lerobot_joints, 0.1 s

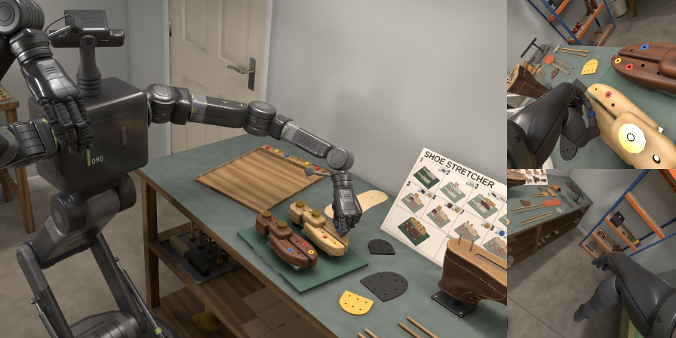R joints 128 48 -64 82 -94 115 -147, 421 -306 579, 0 0 -100, 100 0 0, 96, tips 15 -12 123, 21 106 124, 4 106 125, -13 107 122, -28 104 102. L joints 71 57 -75 54 111 -55 -51, 574 457 74, 0 0 -100, -81 58 0, 6, tips 17 -32 107, 18 -60 108, 7 -45 63, -10 -43 56, -22 -42 51. Torso joints 302. Base. Camera 1284 -775 1022, -58 67 -47, 73 68 6
{"right_j1.pos": 128.4, "right_j2.pos": 47.8, "right_j3.pos": -63.8, "right_j4.pos": 82.0, "right_j5.pos": -94.3, "right_j6.pos": 115.5, "right_j7.pos": -147.0, "right_grip.pos": 100, "right_thumb_x.pos": 15.0, "right_thumb_y.pos": -12.0, "right_thumb_z.pos": 123.1, "right_index_x.pos": 21.1, "right_index_y.pos": 105.7, "right_index_z.pos": 124.2, "right_middle_x.pos": 4.0, "right_middle_y.pos": 106.3, "right_middle_z.pos": 125.3, "right_ring_x.pos": -12.5, "right_ring_y.pos": 106.7, "right_ring_z.pos": 121.6, "right_little_x.pos": -28.1, "right_little_y.pos": 104.4, "right_little_z.pos": 102.2, "left_j1.pos": 71.0, "left_j2.pos": 57.4, "left_j3.pos": -74.7, "left_j4.pos": 54.2, "left_j5.pos": 110.6, "left_j6.pos": -54.9, "left_j7.pos": -51.0, "left_grip.pos": 6, "left_thumb_x.pos": 17.2, "left_thumb_y.pos": -31.9, "left_thumb_z.pos": 106.6, "left_index_x.pos": 18.1, "left_index_y.pos": -60.1, "left_index_z.pos": 108.1, "left_middle_x.pos": 6.6, "left_middle_y.pos": -45.1, "left_middle_z.pos": 63.4, "left_ring_x.pos": -10.3, "left_ring_y.pos": -42.7, "left_ring_z.pos": 56.1, "left_little_x.pos": -21.7, "left_little_y.pos": -41.8, "left_little_z.pos": 50.9, "t1.pos": 301.5, "forward.pos": 0.0, "left.pos": 0.0, "turn_left.pos": 0.0}

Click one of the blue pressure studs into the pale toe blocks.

{"right_j1.pos": 128.3, "right_j2.pos": 47.6, "right_j3.pos": -63.9, "right_j4.pos": 81.7, "right_j5.pos": -94.4, "right_j6.pos": 115.4, "right_j7.pos": -147.1, "right_grip.pos": 100, "right_thumb_x.pos": 14.9, "right_thumb_y.pos": -12.0, "right_thumb_z.pos": 123.1, "right_index_x.pos": 21.1, "right_index_y.pos": 105.6, "right_index_z.pos": 124.3, "right_middle_x.pos": 3.9, "right_middle_y.pos": 106.3, "right_middle_z.pos": 125.3, "right_ring_x.pos": -12.6, "right_ring_y.pos": 106.7, "right_ring_z.pos": 121.6, "right_little_x.pos": -28.2, "right_little_y.pos": 104.3, "right_little_z.pos": 102.2, "left_j1.pos": 69.3, "left_j2.pos": 56.2, "left_j3.pos": -74.3, "left_j4.pos": 52.3, "left_j5.pos": 111.1, "left_j6.pos": -54.1, "left_j7.pos": -52.6, "left_grip.pos": 0, "left_thumb_x.pos": 19.2, "left_thumb_y.pos": -46.8, "left_thumb_z.pos": 97.6, "left_index_x.pos": 22.2, "left_index_y.pos": -43.1, "left_index_z.pos": 98.1, "left_middle_x.pos": 6.6, "left_middle_y.pos": -45.0, "left_middle_z.pos": 63.1, "left_ring_x.pos": -10.7, "left_ring_y.pos": -43.0, "left_ring_z.pos": 55.7, "left_little_x.pos": -21.3, "left_little_y.pos": -41.8, "left_little_z.pos": 50.8, "t1.pos": 301.2, "forward.pos": -0.1, "left.pos": -0.1, "turn_left.pos": 0.0}
